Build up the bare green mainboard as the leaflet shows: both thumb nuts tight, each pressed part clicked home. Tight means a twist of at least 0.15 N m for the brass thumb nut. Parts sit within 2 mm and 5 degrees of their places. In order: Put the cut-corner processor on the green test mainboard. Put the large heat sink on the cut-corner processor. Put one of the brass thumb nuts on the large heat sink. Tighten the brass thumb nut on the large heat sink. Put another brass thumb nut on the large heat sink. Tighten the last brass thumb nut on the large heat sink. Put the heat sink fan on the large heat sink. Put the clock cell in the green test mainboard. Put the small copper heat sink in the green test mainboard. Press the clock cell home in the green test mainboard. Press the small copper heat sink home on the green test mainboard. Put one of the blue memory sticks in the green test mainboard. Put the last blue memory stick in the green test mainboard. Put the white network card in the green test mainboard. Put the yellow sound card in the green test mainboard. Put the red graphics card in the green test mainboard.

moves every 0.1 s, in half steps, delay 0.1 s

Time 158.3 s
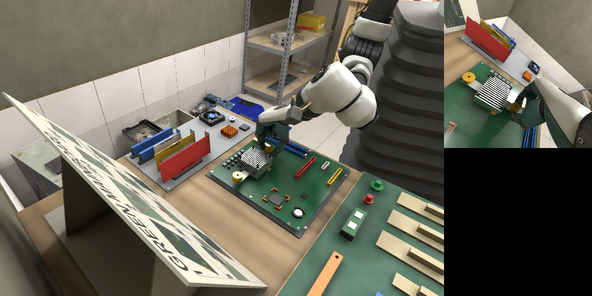C539 R534601377500600499427501568011t515529624i515565625m506545563r489542556l478542551e597560427

hold
Rt500498500m500500503r500498503l500499501
Ri500501500m500498507r500498506l501498505
R502492500500492500500t500499500i500501500m500497506r501498506l500498504
R502478500500478500500m500500503r500500503l501498504
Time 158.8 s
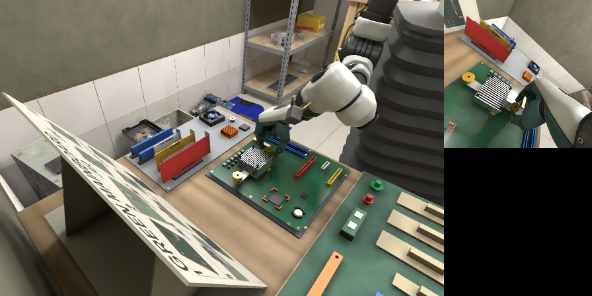C539 R534600378500600499426501567015t515526624i515568625m506543569r490540561l478540555e597560428

R502470500500452500500m500500502r500500502l501499504
R500478500500418500500m500499503r500500502l501500504
R500490500500390500500m500499504
R502496502500378500500m500500502r500500502
R502496500500374500500m500501502r500500502l500500501
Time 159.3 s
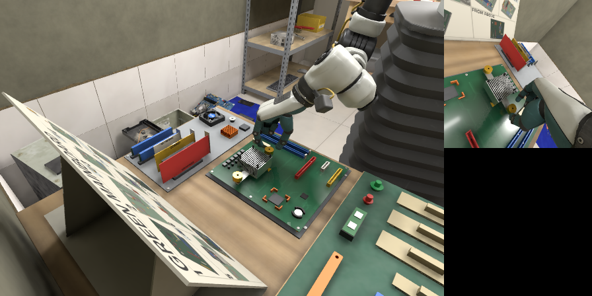C539 R534597378501600501400501496015t515525624i515569626m506542572r490540564l479539559e597558446

R504498497498374500500r500500502
R504498497498374500500
R504498497498374500500m500501501
R504496497498378498500m500501501
R502496498500390498500
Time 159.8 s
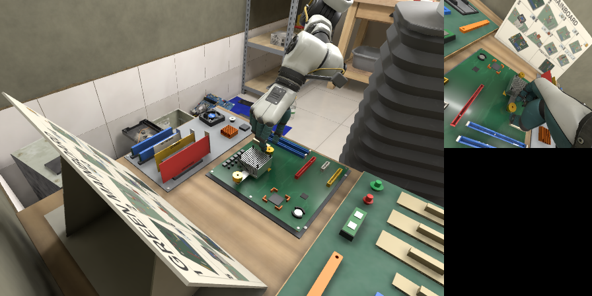C539 R534597378500600501451501413016t515525624i515569626m506543574r490540566l479539560e573538473

R501496496500402498500
R501498496500412498500
R499498496500420498500
R500498498500424498500
R498496498500424498500
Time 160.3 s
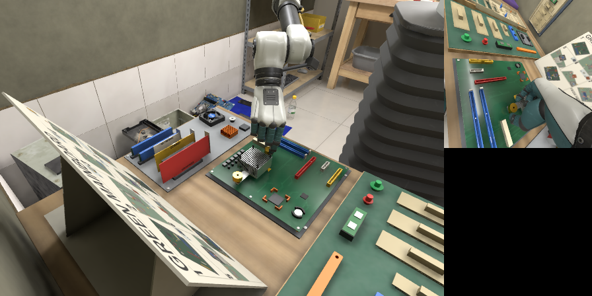C539 R534597378500600501517501401016t515525624i515569626m506544574r490540566l479539560e552520472

R500496498500422500500
R500496498500420500500
R504496497500416498500
R504496497500406498500
R504498497500400498500
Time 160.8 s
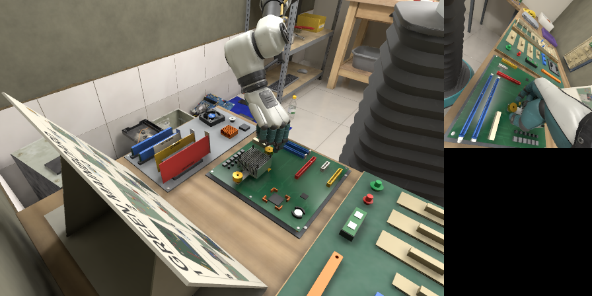C539 R534597378499600501570501429016t515525624i515569625m506544574r490540566l479539560e550526460

R502512498500412500500
R502524500500436500500
R502524500502464500500
hold
hold
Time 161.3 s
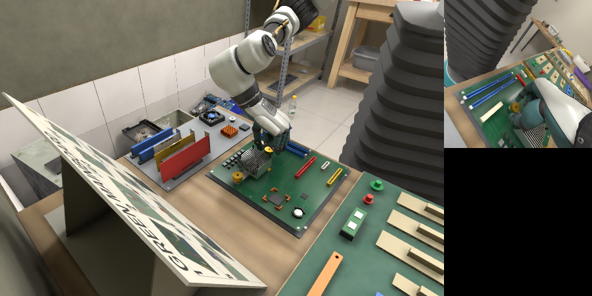C539 R534601377500600500595500468016t515525624i515569625m506544574r490540566l479539560e555538445

hold
hold
Rt500504500i500495500
R504498499500502502500t500505500
Ri500495500
R502498500500504500500t500504500i500494500
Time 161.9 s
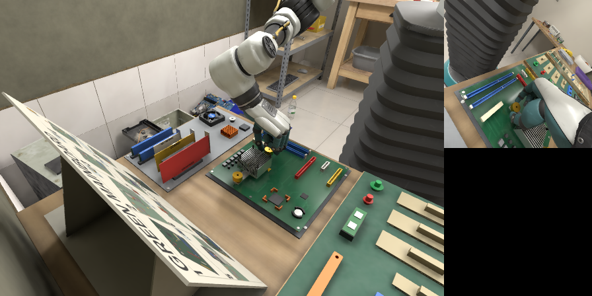C539 R534601377499600500595501467011t515529624i515565626m506544574r490540566l479539560e555538445

R502496500500506500500t500499500i500494500
R502496500500512500500t501504499i501495499
R500498500500530500500t501510497i502490496m500500497r500500497l500500498
R500498500500552500500t502516496i502487495l501500497
R500498500500578500500m500500497r500500497
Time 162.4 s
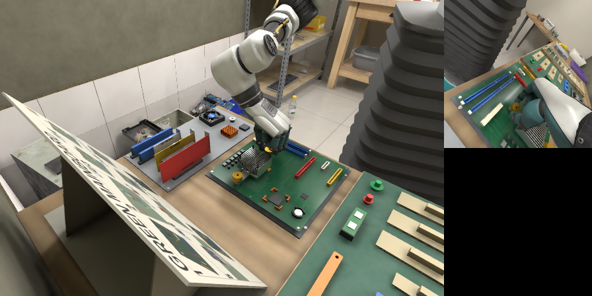C539 R534601377500600501584501446008t515530624i516563625m506544572r490540563l479539558e554535450

R500496500500596502500i502485495m500500497r500500497l501501497
R500496500498600502500m500500497r500500497
R502498500498592502500m500500497l500500498
R502498500498584500500m500500497r500500497l500500498
R502498500500582500500
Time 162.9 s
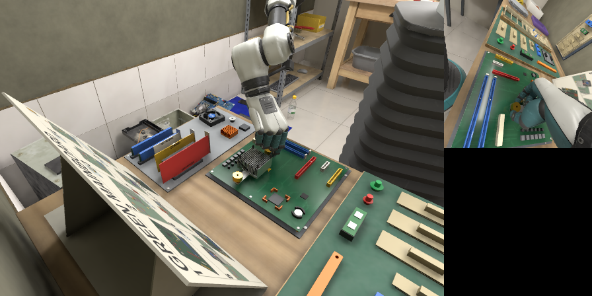C539 R534601378500600501525501403008t515531624i516563625m507544567r490540559l479540554e553524468

R502496500498580500500m500500497r500501497l500501498
R502496500498580502500
R500496500500582502500m500500497l500501498
R500498500500592502500
R500498500500600502500m500501498r500501499
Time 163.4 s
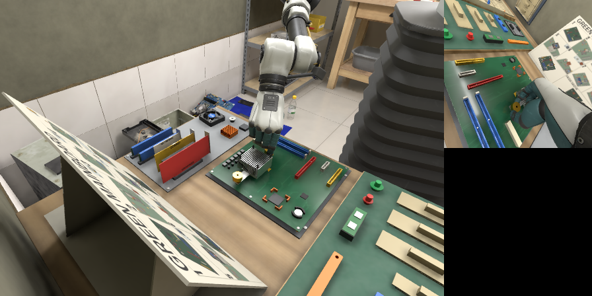C539 R534601377501600501465501406008t516531624i516563626m507544564r490541557l478541552e568534474

R502496500500610502500
R500496500502620500500
R500498500502626500500t500512496r499501499l500501499
R500498500502628502500
R500498500502626502500
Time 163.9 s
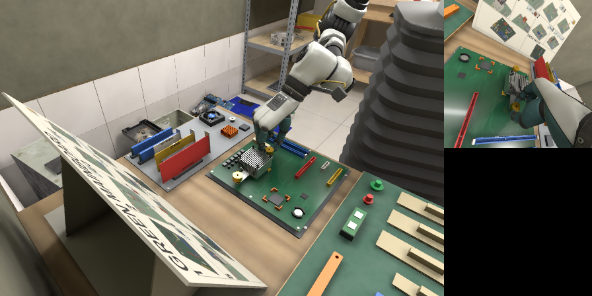C539 R534601377501600500401501485008t515531624i516563625m507545563r490542556l478542551e595555455

R502496500502626502500
R502496502502626500500
R502496502502622500500
R502496500502586500500
R502496500502542500500t505514496i502487496r500501500
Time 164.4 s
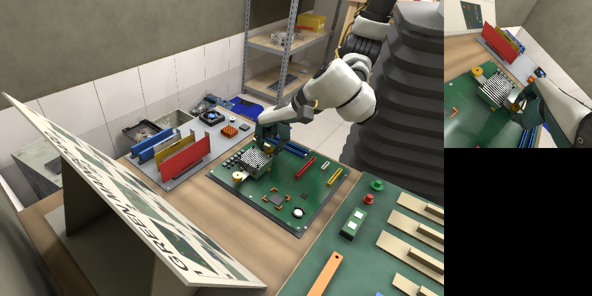C539 R534601377501600499425501567008t512531624i516562625m507545563r490542556l478542551e598560428

Rt506509498i501491498
Rt506508499i500492498
Rt506509498i500491497
Rt502505499i500495499
R502496498t499501500i501499500
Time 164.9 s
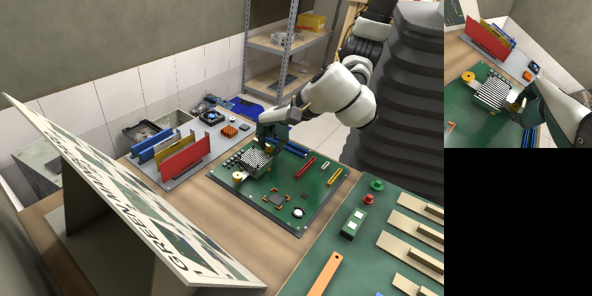C539 R534601378501600500426501568009t513530624i516563626m507545563r490543556l478542551e597560427

Rt499498500i501502500
Rt499496500i501504500
Rt499495499i500504499
Rt500497500i500503500
Rt501498500i499502500m500499505r500500503l500499501
Rt502499500i499502500m500498507r500499504l501498505
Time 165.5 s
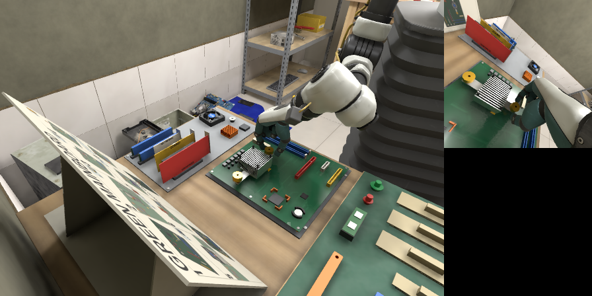C539 R534601377501600500426501568016t512525624i516567625m507545563r490543556l478542551e597560427

R500490500500494502500i499501500m500499508r500496505l500498504
R500476500500478502500m500500506r500498506l501498506
R502470500500454500500t501500500m500500502r500500504
R502478502500422500500m500500502r500501504l501499504
R502490502500398500500m499500502r500500502
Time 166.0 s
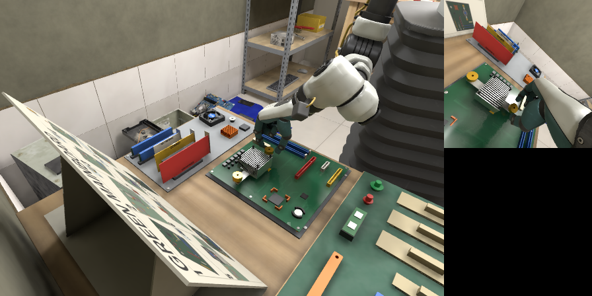C539 R534597377501600500411501546016t514525624i515569625m507543572r490541564l479539558e598560434

R502496502500386500500
R502496500498384500500r500499501
R502498498498384500500
R502498498498384500500
R502498498500384500500
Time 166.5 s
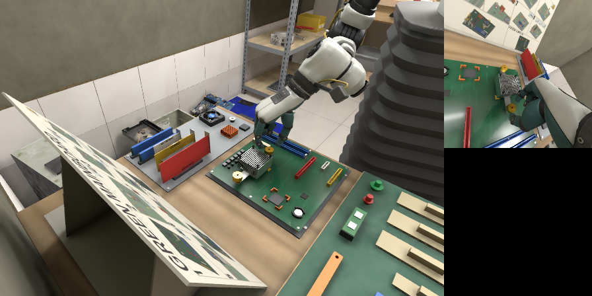C539 R534597378500600501406501465016t515525624i515569625m506543574r490540566l479539559e589552462

R504498497500384498500
R504498497500388498500
R504496497498392498500
R502496498498406498500
R500498498500416498500
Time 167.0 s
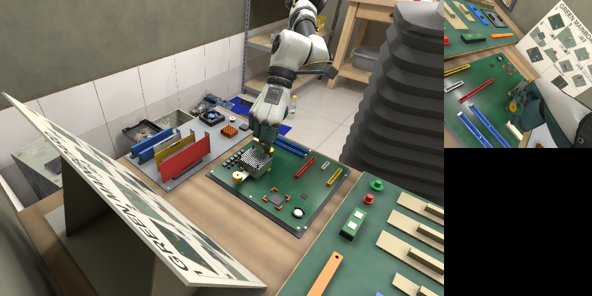C539 R534597378500600501471501404016t515525624i515569625m506543574r490540566l479539559e561527475

R500498498500424498500
R500498498500424500500
R499496496500426500500
R500496498500424500500
R502496498500416498500
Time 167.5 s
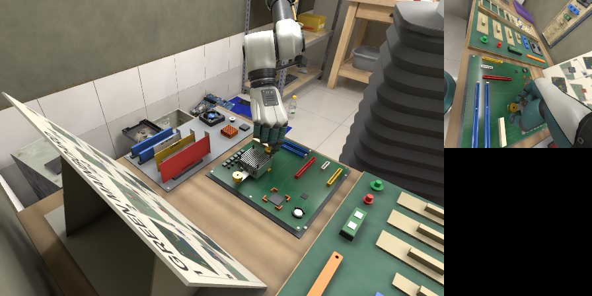C539 R534597378499600501538501408016t515525624i515569625m506543574r490540566l479539559e549519468

R502496498500408498500
R504496497500400498500
R504498497500394500500
R504508497500408500500
R502522498502430500500
